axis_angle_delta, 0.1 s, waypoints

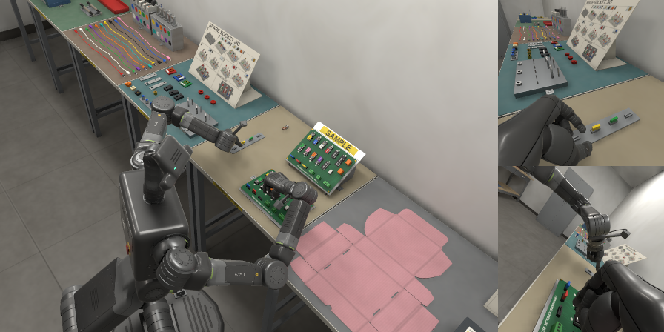R 475 93 87, -13 40 -91, -30 86 42, 0, tips 21 44 80, 18 47 124, 6 44 74, -10 40 66, -22 38 60. L 483 425 58, 60 12 -79, 20 -98 0, 6, tips 15 -32 124, 16 -62 125, 6 -43 74, -10 -40 66, -22 -39 59. Base. Camera -55 -916 1346, 29 65 -70, 93 -36 5

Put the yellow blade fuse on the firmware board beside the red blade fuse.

right position: 0.0 0.1 -0.1; rotation: -0.60 0.14 -0.79 0.8; thumb: 0.0 0.0 0.1; index: 0.0 0.0 0.0; middle: 0.0 0.0 0.0; ring: 0.0 0.0 0.0; little: 0.0 0.0 0.0
left position: 0.0 2.2 -0.8; rotation: 0.03 -0.04 1.00 7.2; gripper: 0.6; thumb: 0.0 0.0 0.0; index: -0.1 -0.1 0.0; middle: 0.0 0.0 0.0; ring: 0.0 0.0 0.0; little: 0.1 0.0 -0.1
base: 0.0 -0.1 0.0
